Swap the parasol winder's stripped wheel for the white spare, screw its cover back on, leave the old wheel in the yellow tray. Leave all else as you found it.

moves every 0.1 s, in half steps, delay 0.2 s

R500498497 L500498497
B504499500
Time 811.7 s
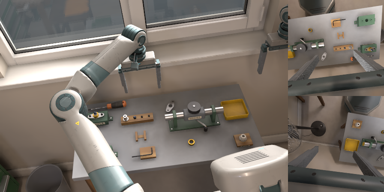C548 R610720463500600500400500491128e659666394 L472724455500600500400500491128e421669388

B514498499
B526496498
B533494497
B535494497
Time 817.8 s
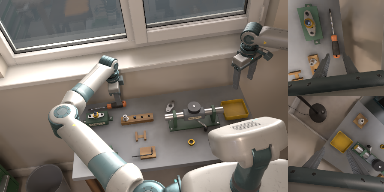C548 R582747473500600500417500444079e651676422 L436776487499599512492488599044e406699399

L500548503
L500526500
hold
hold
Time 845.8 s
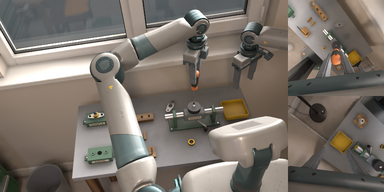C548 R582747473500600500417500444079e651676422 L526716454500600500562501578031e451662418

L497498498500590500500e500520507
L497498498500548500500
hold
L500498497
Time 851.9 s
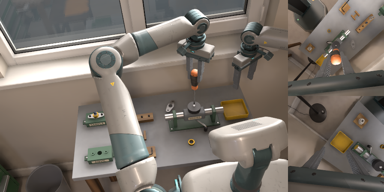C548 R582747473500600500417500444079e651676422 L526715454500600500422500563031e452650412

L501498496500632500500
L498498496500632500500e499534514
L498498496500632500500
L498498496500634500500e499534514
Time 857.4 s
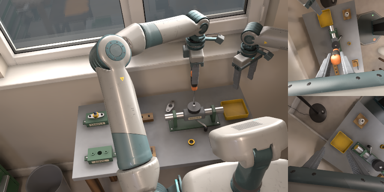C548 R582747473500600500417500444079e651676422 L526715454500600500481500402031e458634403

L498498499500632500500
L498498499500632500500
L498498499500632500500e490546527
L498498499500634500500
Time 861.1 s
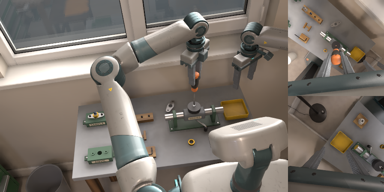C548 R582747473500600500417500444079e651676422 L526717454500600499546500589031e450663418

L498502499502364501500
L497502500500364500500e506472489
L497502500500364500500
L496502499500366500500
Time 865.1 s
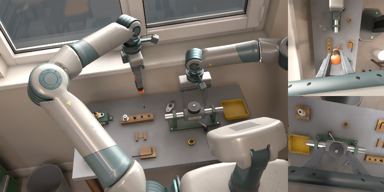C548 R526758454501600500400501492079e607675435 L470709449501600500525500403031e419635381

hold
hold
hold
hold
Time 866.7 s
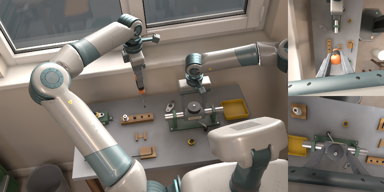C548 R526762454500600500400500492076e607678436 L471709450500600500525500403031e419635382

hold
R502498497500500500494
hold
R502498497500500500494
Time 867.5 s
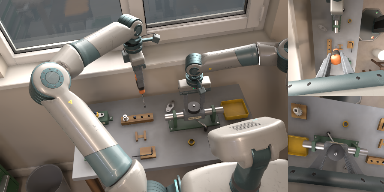C548 R526762454500600500400500492058e607678436 L471709450500600500525500403031e419635382

R503484500
R505468496
R509450492
R517442478
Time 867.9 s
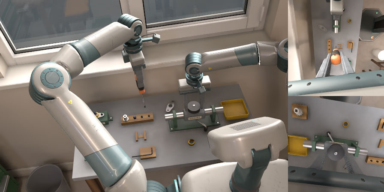C548 R526761454500600500400500492057e607677436 L471709450500600500525500403031e419635382

R534456448
R552478419e555472486
R564494400
R569506394
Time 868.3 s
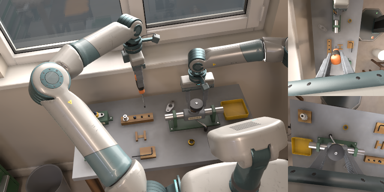C548 R529753449500600500400500492057e611673434 L471709450500600500525500403031e419635382

R566524397
R558548408
R542578434e526540505
R524602461e508558513
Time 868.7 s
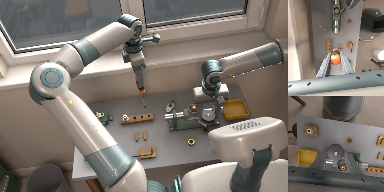C548 R541757430500600501400500492057e624670431 L471709449500600500525500403031e419635382

R513616482e492570517
R504618491
R502604497
R501584498
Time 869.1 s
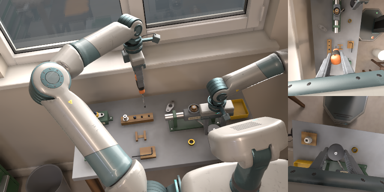C548 R544775426500600499400500492057e624681434 L471709450500600500525500403031e419635382

R501560498
R500538497
R501520498
hold
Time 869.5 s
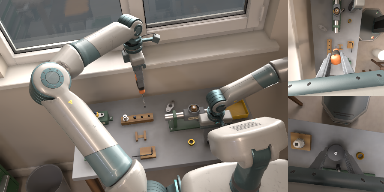C548 R544787426500600500400500492057e623690435 L471709450500600500525500403031e419635382

R501500498
hold
hold
R501500498500500500513
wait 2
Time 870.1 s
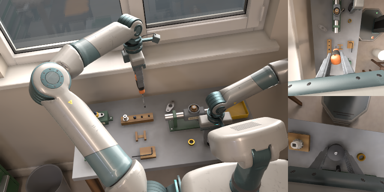C548 R544788426500600500400500492057e622690435 L471709450500600500525500403031e419635382

hold
R501488498
R501456498
R501420498
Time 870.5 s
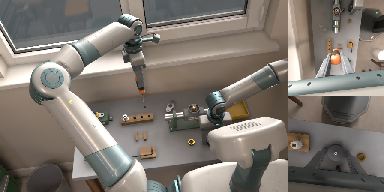C548 R544789426500600499400500492070e622690435 L471709450500600500525500403031e419635382

R501388498e515424486
R498370499e516412482
R494364508e510414480
R484372525e496426482
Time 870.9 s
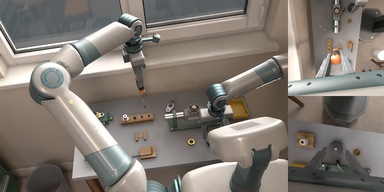C548 R544775426500600500400500492070e624683434 L471709450500600500525500403031e419635382

R463402557500500500500
R445434584
R433468604
R431492610
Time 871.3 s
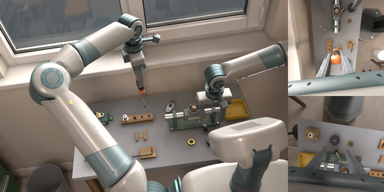C548 R539754434500600500400500492070e622669432 L471709449500600500525500403031e419635382

R437516598e426530520
R453534577e438534516
R471546546
R487544520
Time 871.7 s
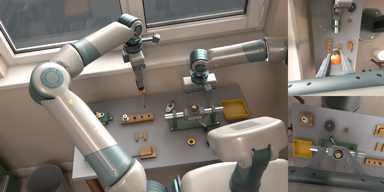C548 R529754450500600499400500492070e612672434 L471709450500600500525500403031e419635382

R498530506
hold
hold
hold
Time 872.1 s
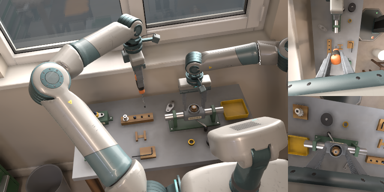C548 R526761454500600499400500492070e607677436 L471709450500600500525500403031e419635382

R502498497500500500460
R502498497500500500460
R502498497500500500460
R501498498500500500465
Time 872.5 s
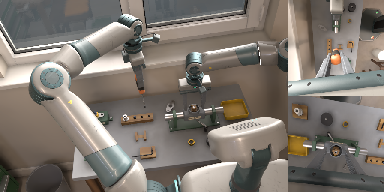C548 R526761454500600500400500492035e607677436 L471709450500600500525500403031e419635382

hold
hold
hold
R502488497
R502474497
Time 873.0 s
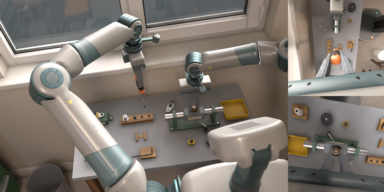C548 R526761454500600500400500492020e607677436 L471709450500600500525500403031e419635382

R506456499
R512446501
R540454507
R577472517
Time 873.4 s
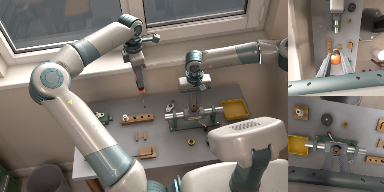C548 R526757454500600500400500492020e608674435 L471709450500600500525500403031e419635382

R608488523e591496485
R624496527
R630498529
R630498529
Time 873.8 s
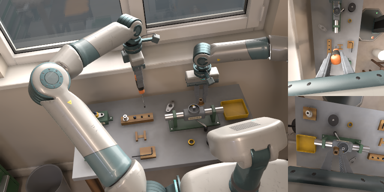C548 R539752457500600500400500492020e622672432 L471709450500600500525500403031e419635382

R630502529 L500498497
R629508528e594516467
R614532525e581524471
R595562520e563538479
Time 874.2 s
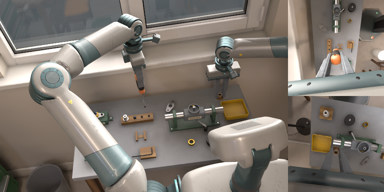C548 R561753463500600500400500492020e640675427 L471709450500600500525500403031e419635382

R565594513e538554493
R537614507e518562503
R514618501
R504608498
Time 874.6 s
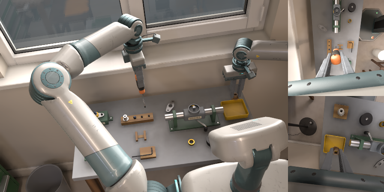C548 R576764466500600499400500492020e649682425 L471709449500600500525500403031e419635382

R500584497
R500558497
R500534497
hold
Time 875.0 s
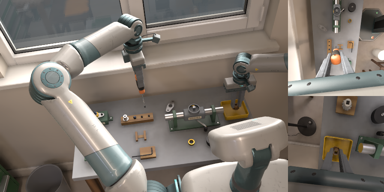C548 R577782466500600499400500492020e648691426 L471709450500600500525500403031e419635382

hold
hold
R500498500502500501524
hold
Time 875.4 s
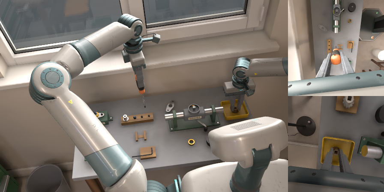C548 R577785466500600500400500492020e648692427 L471709450500600500525500403031e419635382

hold
R500498497500500500500
R500496497
R500476497
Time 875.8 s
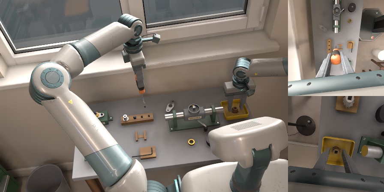C548 R577785467500600500400500492044e648692426 L471709450500600500525500403031e419635382

R501444496
R500430470
R500434433e523458482
R500458396500502500500e528466479
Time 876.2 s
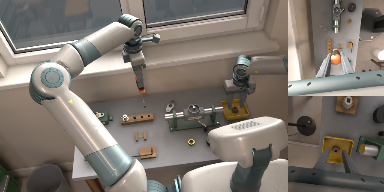C548 R577780466500600500400500492044e648691426 L471709450500600500525500403031e419635382

R503480375
R500496366
R501502364497502500500
R501504371e520496487
